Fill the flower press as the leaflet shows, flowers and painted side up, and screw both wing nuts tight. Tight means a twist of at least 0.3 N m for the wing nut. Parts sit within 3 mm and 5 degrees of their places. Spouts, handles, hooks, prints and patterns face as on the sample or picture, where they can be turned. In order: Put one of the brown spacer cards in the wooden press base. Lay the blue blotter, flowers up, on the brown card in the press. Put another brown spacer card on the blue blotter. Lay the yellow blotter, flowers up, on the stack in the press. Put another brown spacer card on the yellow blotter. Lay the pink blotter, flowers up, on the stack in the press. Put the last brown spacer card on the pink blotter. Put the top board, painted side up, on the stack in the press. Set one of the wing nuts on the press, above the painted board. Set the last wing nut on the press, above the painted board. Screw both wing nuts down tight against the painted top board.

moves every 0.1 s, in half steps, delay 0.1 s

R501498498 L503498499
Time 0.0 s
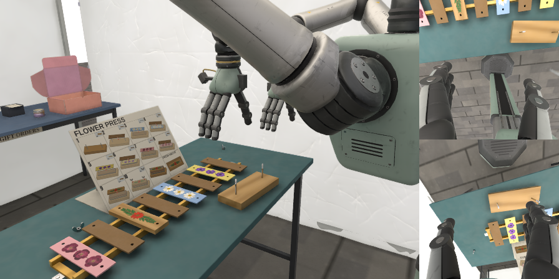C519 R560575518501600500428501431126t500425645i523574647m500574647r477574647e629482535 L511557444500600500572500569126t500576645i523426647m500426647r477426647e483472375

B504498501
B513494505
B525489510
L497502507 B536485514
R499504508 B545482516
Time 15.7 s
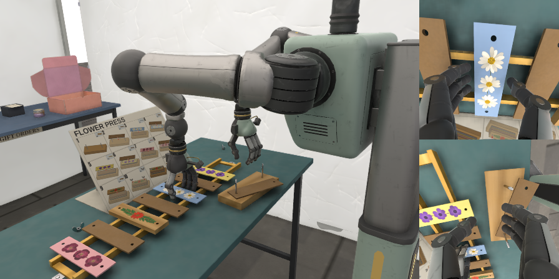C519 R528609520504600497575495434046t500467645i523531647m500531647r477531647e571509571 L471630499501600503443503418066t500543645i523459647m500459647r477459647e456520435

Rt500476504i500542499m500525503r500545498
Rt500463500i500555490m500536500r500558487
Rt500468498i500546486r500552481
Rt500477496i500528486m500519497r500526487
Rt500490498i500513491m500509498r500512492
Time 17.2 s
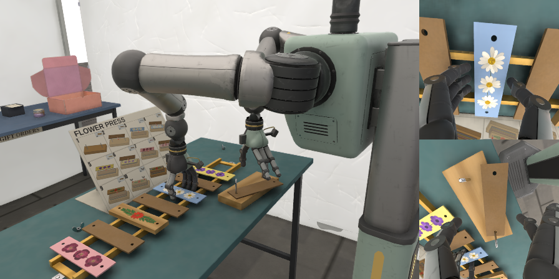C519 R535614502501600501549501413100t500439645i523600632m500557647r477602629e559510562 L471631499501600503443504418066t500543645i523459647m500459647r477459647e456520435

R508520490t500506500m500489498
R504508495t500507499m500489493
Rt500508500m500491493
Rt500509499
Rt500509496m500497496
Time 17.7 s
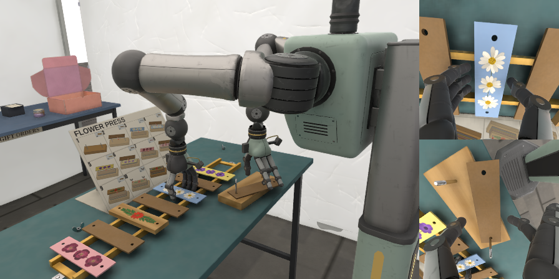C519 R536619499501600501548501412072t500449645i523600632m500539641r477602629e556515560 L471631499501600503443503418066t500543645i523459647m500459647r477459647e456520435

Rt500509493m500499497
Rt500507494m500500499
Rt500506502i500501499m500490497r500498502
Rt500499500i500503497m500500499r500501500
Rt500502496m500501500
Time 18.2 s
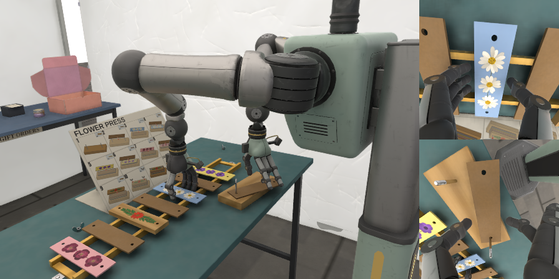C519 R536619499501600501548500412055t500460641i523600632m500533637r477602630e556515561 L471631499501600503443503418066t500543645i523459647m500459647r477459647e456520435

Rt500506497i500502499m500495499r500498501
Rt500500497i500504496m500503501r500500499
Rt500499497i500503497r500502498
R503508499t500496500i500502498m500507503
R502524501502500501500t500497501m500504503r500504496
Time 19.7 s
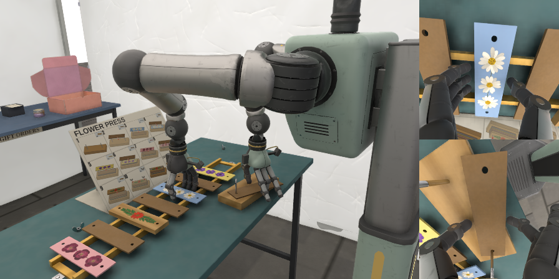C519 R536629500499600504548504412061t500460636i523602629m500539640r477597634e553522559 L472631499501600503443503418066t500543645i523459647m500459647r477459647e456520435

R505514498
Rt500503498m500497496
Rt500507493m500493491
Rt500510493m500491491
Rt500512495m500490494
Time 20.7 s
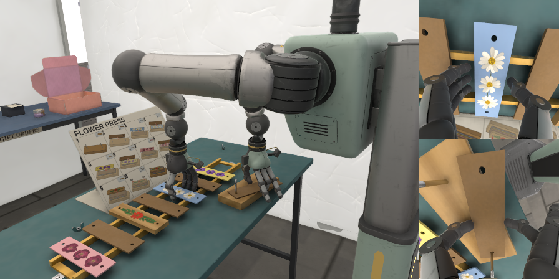C519 R536630500499600503548503413051t500464633i523601631m500533634r477597634e554523559 L471631499501600503443503418066t500543645i523459647m500459647r477459647e456520435

hold
R503510497i500499501
hold
hold
hold
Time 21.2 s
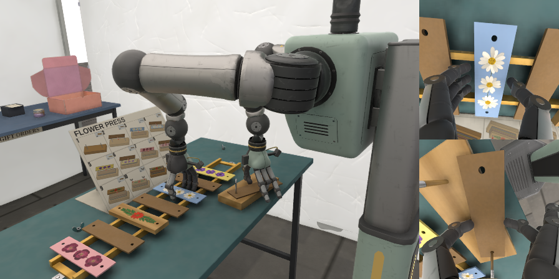C519 R536630500499600503548503412051t500464633i523597634m500533634r477595636e553523559 L471631499501600503443503418066t500543645i523459647m500459647r477459647e456520435

R503508497
R503502497
R503498497498500495500
R503494499501500492500
R501488498505500487500t500502501m500498500
R499482497508500481500t500503498m500496497
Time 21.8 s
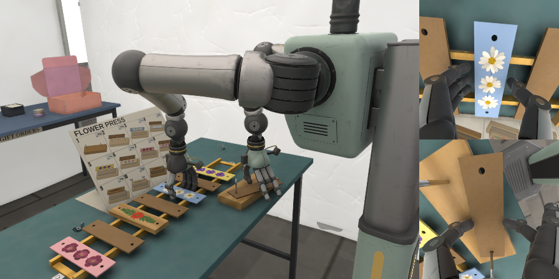C519 R536629500503600504548502413049t500464636i523597634m500530634r477595636e553522558 L471631499501600503443503418066t500543645i523459647m500459647r477459647e456520435

R497480497511500479500t500503497e466470460
R497480497512500477500t500503497m500497497r500504497e462458446
R496480498511500479500t500499496i500506495m500497499r500508493e466458445
R496482498509500482500t500502496m500496500e474470453
R498490499506500490500t500505497m500497500e485484474
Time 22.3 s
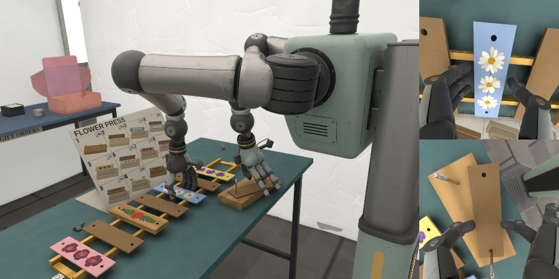C519 R535623499523596513548501412040t500467631i523599632m500525630r477598633e544514547 L471631499501600503443503418066t500543645i523459647m500459647r477459647e456520435

Rt500508498
Rt500507497i500499501m500488495r500502498
Rt500498499i500496503m500499500r500499500
R503498499t500493504i500495505m500505505r500499501
Rt500482513i500490507m500521515r500494504
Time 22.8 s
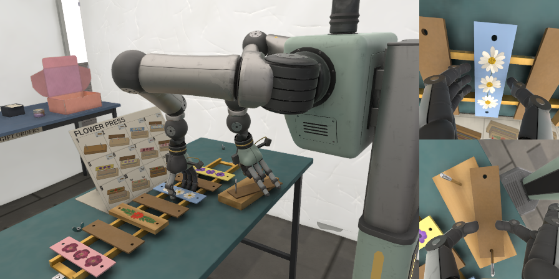C519 R535623499526595515548501412032t500471629i523598633m500521631r477595635e542512543 L471631499501600503443503418066t500543645i523459647m500459647r477459647e456520435

Rt500468517i500484510m500538517r500488507
Rt500461512i500482511m500545511r500481510
Rt500470506i500483509m500532504r500483508
Rt500480500
Ri500493503m500506499r500495502
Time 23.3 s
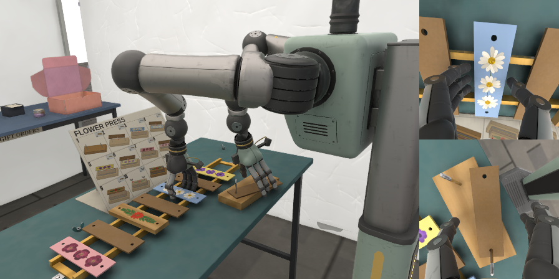C519 R535623499526595515548501412120t500431646i523578645m500568647r477577645e542512543 L471631499501600503443503418066t500543645i523459647m500459647r477459647e456520435

Rt500496499i500497501m500505499
Rt500500499m500501499r500498500
R504498502499500502500t500504499i500495500m500496499r500495500
R507498503497500503500t500507500i500492500m500491500r500492500
R511498505496500505500t500509500i500490500m500490500r500490500
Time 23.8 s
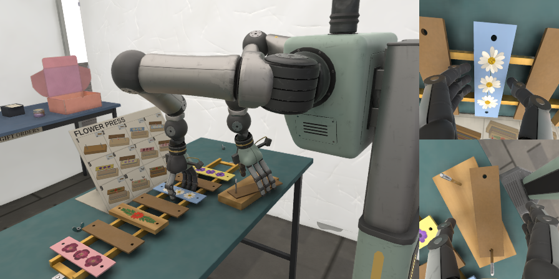C519 R535622499525596515548501412123t500428645i523571647m500569646r477571647e542512543 L471631499501600503443504418066t500543645i523459647m500459647r477459647e456520435

R515500506495500507500t500510500i500490500m500489500r500490500
R514500508494500509500t500509500i500490500m500489500r500490500
R516498509494498510500t500508500i500489500m500489500r500489500
R516498509494498510500t500506500i500489500m500489500r500489500
R517498507494500510500t500506500i500489500m500489500r500488500
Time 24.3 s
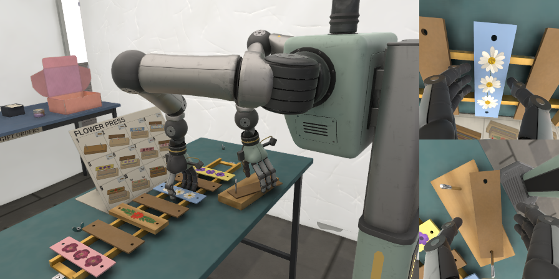C519 R538622501518598510549500413094t500440646i523555647m500552646r477555647e547511550 L471631499501600503443504418066t500543645i523459647m500459647r477459647e456520435

R516498509494500510500t500507499i500489500m500495500r500488500
R516498509494500510500t500508499i500496500m500495500r500495500
R517498507494500510500t500509499i500496500m500496500r500495500
R515498506494498509500t500510500i500496500m500496500
R513500505495498507500t500500501i500498500m500499500r500498500
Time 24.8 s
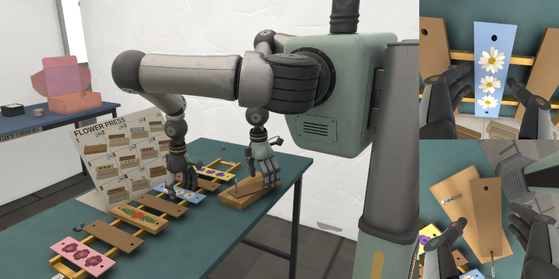C519 R542622504508600504550499413073t500452645i523544647m500542646r477542647e555511559 L471631499501600503443503418066t500543645i523459647m500459647r477459647e456520435

R511500505495500507500t500498500
R509498504496500505500t500501500i500499500m500499500
R509498504497500503500t500505500
R507498503498500504500
R506500502498500504500t500500499
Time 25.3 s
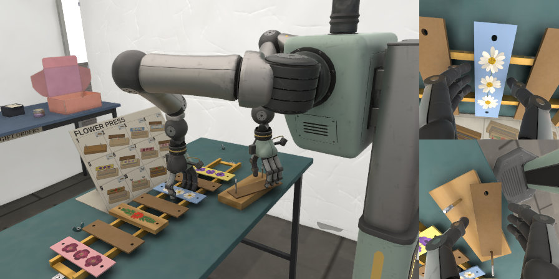C519 R544622505503600501550499413069t500454645i523542647m500542646r477542647e560512564 L471631499501600503443503418066t500543645i523459647m500459647r477459647e456520435

Rt500504500i500497500m500497500r500497500
Rt500501500i500499500m500499500r500499500
Rt500503500m500499500r500499500
Rm500501500r500501500
hold
hold
R503498499
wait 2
R503508499499500502500
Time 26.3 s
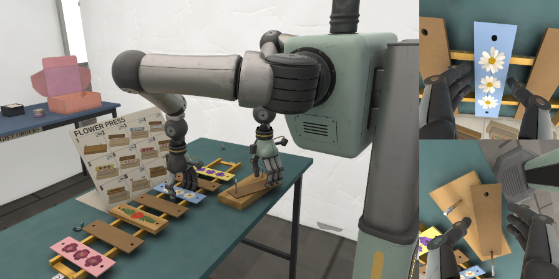C519 R544623505503600500550499414066t500457645i523541647m500541646r477541647e561512564 L471631499501600503443503418066t500543645i523459647m500459647r477459647e456520435

R504516500497500503500
R507516499
R509512493500504500500
R512508487500510500500
R513502484500514500500 L501496498
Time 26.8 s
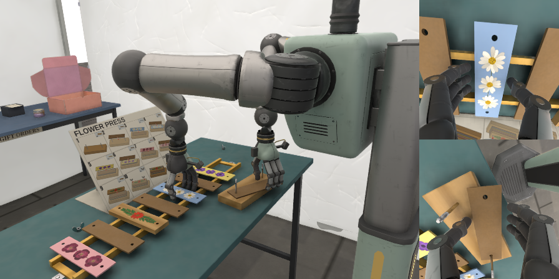C519 R545626505502600499549498413066t500457645i523541647m500541646r477541647e561515565 L471631499501600503443503418066t500543645i523459647m500459647r477459647e456520435

R516500481500518500500
R519500480500522500500e489502491
R519498480500522500500
R517498479500520500500
R516498483500518500500
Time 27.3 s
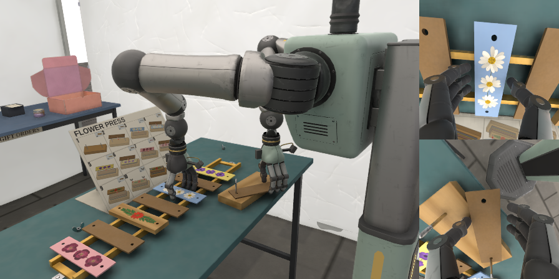C519 R549626499501600499532498405066t500457645i523541647m500541646r477541647e557517562 L471630499501600503443503418066t500543645i523459647m500459647r477459647e456520435

R514498486500514500500
R513500490500508500500
R513500494500506500500
R515498500
R516498504
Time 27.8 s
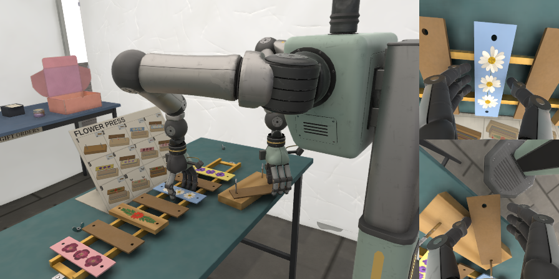C519 R552626497501600499522498403066t500457645i523541647m500541646r477541647e556518561 L471630499501600503443503418066t500543645i523459647m500459647r477459647e456520435

R517498507
R517498507
R513500505
R509500504
hold
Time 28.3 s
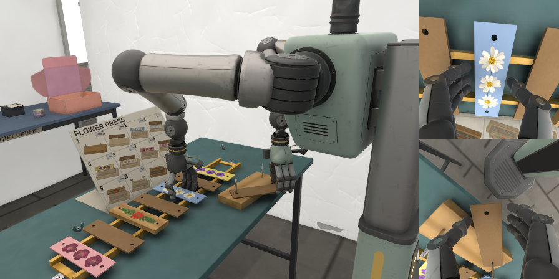C519 R556626498501600499522498402066t500457645i523541647m500541646r477541647e558518563 L471630499501600503443503418066t500543645i523459647m500459647r477459647e456520435

R503498499
hold
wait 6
R502504501500498500500
R502508501500496500500
R502508501
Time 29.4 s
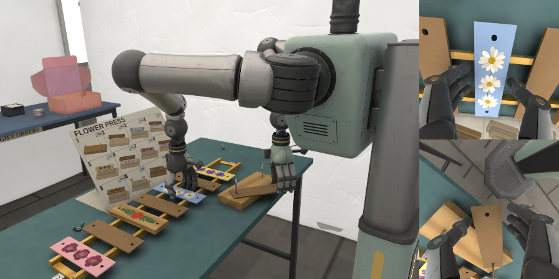C519 R556627499501600499523498403066t500457645i523541647m500541646r477541647e558519563 L471630499501600503443503418066t500543645i523459647m500459647r477459647e456520435

R501506498
R501504498
Rt500499500
R502502501
hold
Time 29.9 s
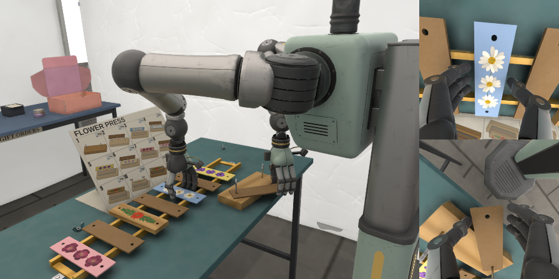C519 R556628499501600499524498403065t500458645i523541647m500541646r477541647e558520563 L471630499501600503443503418066t500543645i523459647m500459647r477459647e456520435

Rt500498500
hold
Rt500501500i500498500m500498500r500498500
Rt500505500i500495500m500495500r500495500
hold
Rt500505500i500495500m500495500r500495500
Rt500505500i500495500m500495500r500495500
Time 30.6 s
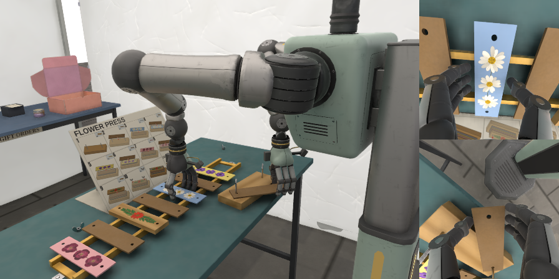C519 R556629499501600499524498403057t500462645i523537647m500537647r477537647e558520563 L471631499501600503443503418066t500543645i523459647m500459647r477459647e456520435

Rt500499500i500499500m500495500r500495500
Rt500505500i500498500m500498500r500498500
Rt500512498i500496499m500497499r500497499
Rt500517497i500493499m500495499r500495499
Rt500515497m500494499r500494499
Rt500515497i500491498m500491499r500492499
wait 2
Rm500492499
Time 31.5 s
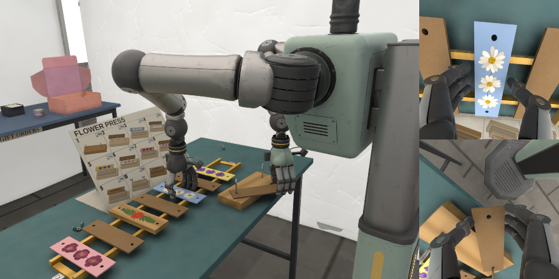C519 R556629499501600498524498403053t500464645i523535647m500535646r477535647e558520563 L471630499501600503443503418066t500543645i523459647m500459647r477459647e456520435

hold
R501496498501500498500
R500492500500502496500
R498486499501500492500
R497484501502498490500
R497482501504498491500
R498480506504496491500
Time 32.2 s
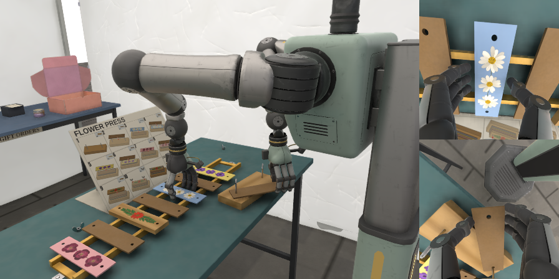C519 R555626499507600500524498403053t500464645i523535646m500535646r477535647e557517562 L471630499501600503443503418066t500543645i523459647m500459647r477459647e456520435

R496480509502492494500
R495480513500488496500
R494482519501484498500
R493484523500482500500
R494486521499482502500
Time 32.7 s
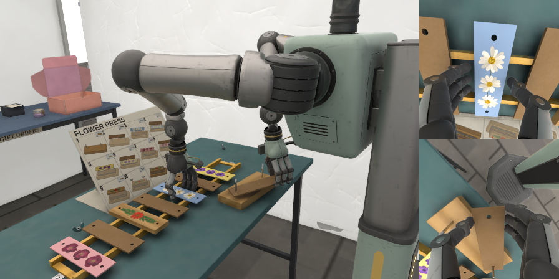C519 R554621502512599502532498405053t500464645i523535646m500535646r477535647e558512562 L471630499501600503443503418066t500543645i523459647m500459647r477459647e456520435

R495488517499486502500e515480506
R498494510500492500500e506488500
hold
hold
hold
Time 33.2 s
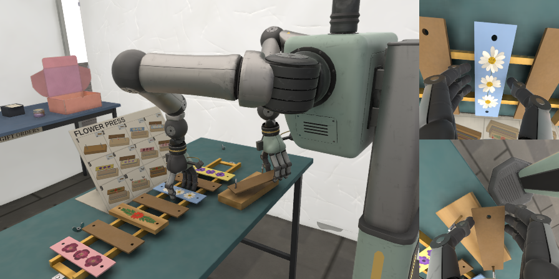C519 R553619506511599503542498409053t500464645i523535646m500535646r477535647e561509564 L471630499501600503443503418066t500543645i523459647m500459647r477459647e456520435

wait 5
R503494499
R502488501
R501480503
R501476503501498498500
R498474504501494498500
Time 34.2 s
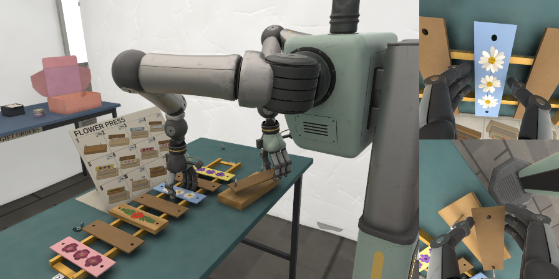C519 R553617506511599503542498409053t500464645i523535646m500535646r477535647e562507564 L471630499501600503443503418066t500543645i523459647m500459647r477459647e456520435

R495476507501492498500
R493482512501488498500
R490486520500484500500
R485492526500478500500
R482498529500472500500
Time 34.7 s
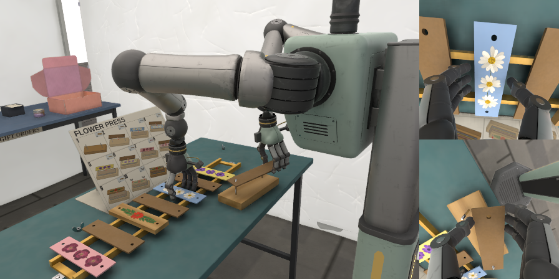C519 R551611509512599504550497414053t500464645i523535646m500535646r477535647e565502565 L471630499501600503443503418066t500543645i523459647m500459647r477459647e456520435

R479500530501470503500
R480502529500472504500
R481504525498476504500
R484506519496480505500
R490506513496486505500
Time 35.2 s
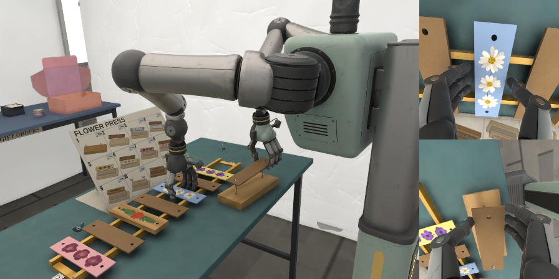C519 R545612517510599506570497429053t500464645i523535646m500535646r477535647e568501567 L471631499501600503443503418066t500543645i523459647m500459647r477459647e456520435

R494506509496492505500e514500508
Re509498506
R500500500499498502500
hold
hold
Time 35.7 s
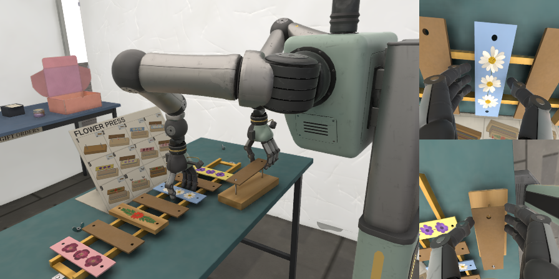C519 R543613520507600504576497435053t500464645i523535646m500535646r477535647e571501569 L471630499501600503443503418066t500543645i523459647m500459647r477459647e456520435

hold
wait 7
R503500497501500503500
R506502496
R505504498498502504500
R503506499497502503500
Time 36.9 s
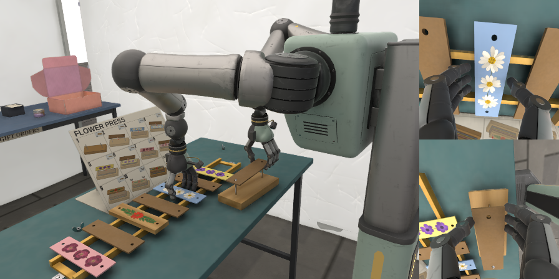C519 R543613519505600504576499435053t500464645i523535646m500535646r477535647e571502569 L471630499501600503443503418066t500543645i523459647m500459647r477459647e456520435

R503506499497500503500
R503506499497500503500
R503504499
R503502499499500502500
hold
